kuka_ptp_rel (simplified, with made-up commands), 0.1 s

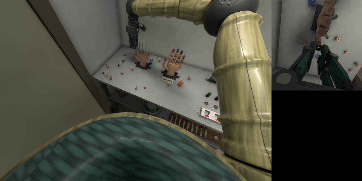R joints 113 -13 65 61 -55 -77 -23, 768 338 933, 0 0 -100, -100 5 0, 16. Torso joints 530. Camera 115 29 1367, 51 23 -83, 41 -91 0

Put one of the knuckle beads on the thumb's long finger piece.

PTP_REL {A1 -0.15, A2 -0.09, A3 -0.14, A4 -0.03, A5 -0.02, A6 0.17, A7 0.01}
GRIP(0.1)
